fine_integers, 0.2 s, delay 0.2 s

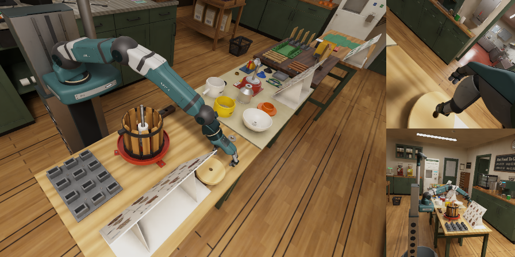R 798 227 915, 1 11 -99, 99 13 2, 67, tips 15 5 124, 21 87 125, 4 87 125. Base. Camera 955 -295 1585, -38 59 -71, 75 65 13
79799,22698,91528,-20200,-23161,-1340,6727,1500,522,12424,2100,8749,12545,423,8749,12510,0,0,0

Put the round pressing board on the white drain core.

81244,20732,86344,-19302,-24792,-41,6764,1533,534,12437,2163,8826,12543,426,8763,12504,7,0,3
